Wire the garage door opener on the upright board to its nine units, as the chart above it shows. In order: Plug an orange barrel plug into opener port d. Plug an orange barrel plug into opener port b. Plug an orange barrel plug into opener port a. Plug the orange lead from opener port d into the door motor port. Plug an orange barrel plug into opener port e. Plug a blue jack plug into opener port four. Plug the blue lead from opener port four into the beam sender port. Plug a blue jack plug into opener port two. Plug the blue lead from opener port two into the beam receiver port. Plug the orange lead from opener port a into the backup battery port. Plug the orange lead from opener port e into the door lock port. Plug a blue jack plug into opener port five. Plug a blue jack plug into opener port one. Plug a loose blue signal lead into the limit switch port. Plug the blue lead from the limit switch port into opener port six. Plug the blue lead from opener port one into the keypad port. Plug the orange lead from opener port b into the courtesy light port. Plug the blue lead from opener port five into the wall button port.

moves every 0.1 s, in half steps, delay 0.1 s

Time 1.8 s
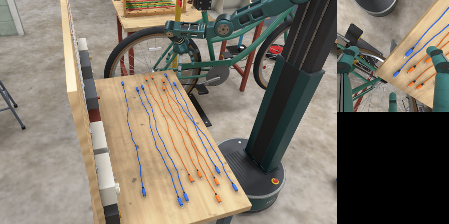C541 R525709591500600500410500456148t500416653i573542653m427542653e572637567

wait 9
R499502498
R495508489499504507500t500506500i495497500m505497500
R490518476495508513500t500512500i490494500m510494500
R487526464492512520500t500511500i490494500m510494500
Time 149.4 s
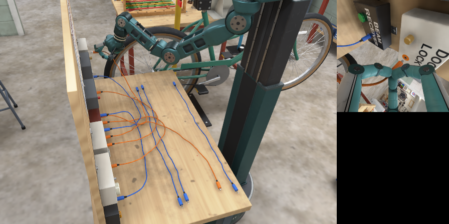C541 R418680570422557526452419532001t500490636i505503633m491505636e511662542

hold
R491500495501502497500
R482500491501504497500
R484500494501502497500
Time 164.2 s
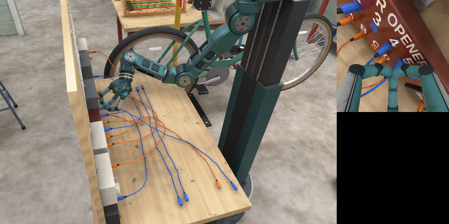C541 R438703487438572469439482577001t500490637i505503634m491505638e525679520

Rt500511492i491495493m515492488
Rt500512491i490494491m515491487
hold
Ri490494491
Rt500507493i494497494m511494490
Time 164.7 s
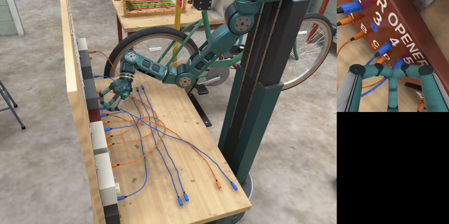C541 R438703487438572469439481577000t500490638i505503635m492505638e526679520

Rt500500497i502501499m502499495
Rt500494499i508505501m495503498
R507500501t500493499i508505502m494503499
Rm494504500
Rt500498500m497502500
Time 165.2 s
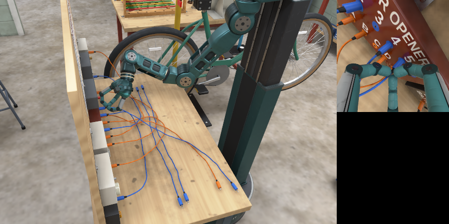C541 R439703487438572469439482577010t500485636i511506635m488507636e526679520

Rm499500500
hold
hold
R503498501
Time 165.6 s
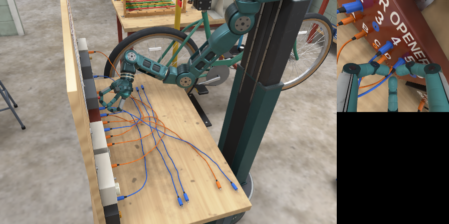C541 R439703487438572468439482577016t500483636i514508636m486508636e526679520

R508496503
R517492503500502500500
R528490498497504499500
R540488490495504498500
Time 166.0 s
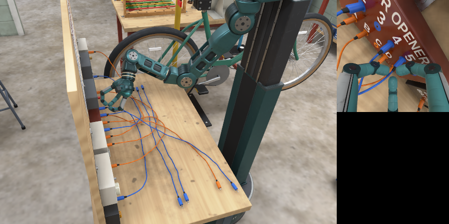C541 R441702488438572469440482578016t500483636i514508636m486508636e528680520

R552490475492506493500
R561492455490508489500
R565496437488510484500
R566502426485510478500
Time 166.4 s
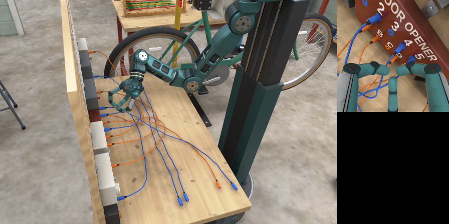C541 R452700482440573468443489581016t500483636i514508636m486508636e535685519

R566506420484508477500
R566508420484506477500
R566510420485506474500
R566512421485504474500
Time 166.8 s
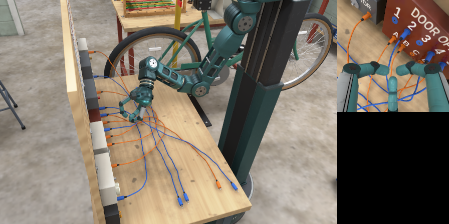C541 R467701465451579463448507585016t500483636i514508636m486508636e543688514

R566514421487504473500
R567514423486502471500
R568514425486502471500
R569516427488502470500
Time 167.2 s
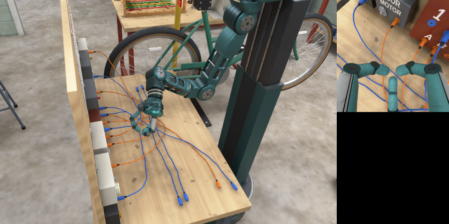C541 R483704448467584457455526585016t500483636i514508636m486508636e548689510

R572516428490500469500
R573518429490500469500
R573522431492500470500
R573524431492500470500
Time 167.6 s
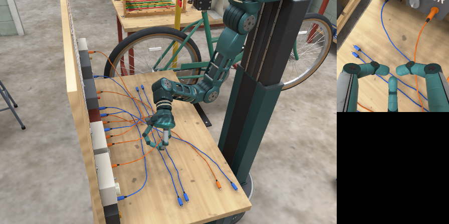C541 R499708432486586451464542583016t500483636i514508636m486508636e552690507

R574528433493500472500
R572534437496500473500
R563540443498500477500
R551544449498500481500
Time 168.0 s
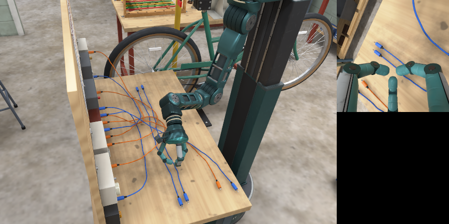C541 R516714417505585448474551582016t500483636i514508636m486508636e556690504

R533540462497500488500
R516532477
R506518490500500500500
R502504499500500500500
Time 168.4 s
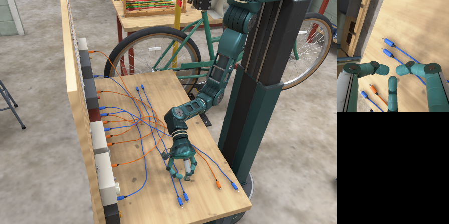C541 R525723408513584447479554581016t500483636i514508636m486508636e557690502

hold
hold
R498508483500498500500
R499516465500496500500
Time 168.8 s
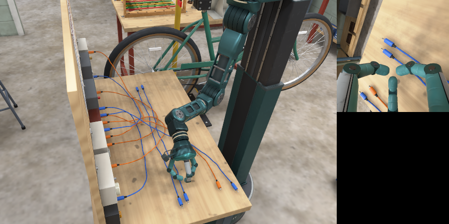C541 R525723408513584447479554581016t500483636i514508636m486508636e557690502

R499520461500494500500
R498522468500494500500
R499522479500496500500
R500522487500496500500
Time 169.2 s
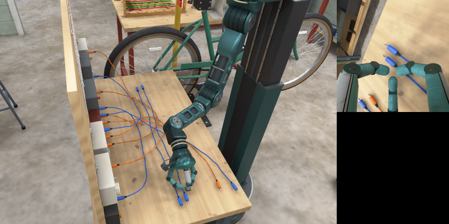C541 R525727401516584448476554581016t500483636i514508636m486508636e554688496

R501518493
R500514496t500503500i498499500m502499500
R499508498t500505500i496498500m504498500
R500506500t500505500i496498500
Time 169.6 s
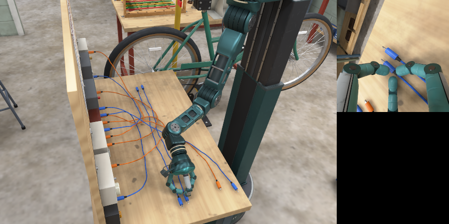C541 R525732399517584448475554580015t500484636i513508636m486508636e552686494

R500506500t500504500i496498500m504498500
Rt500499500i496498500m502499500
R503506501t500501499i498499498m502499498
Rt500504498i495497496m506497496
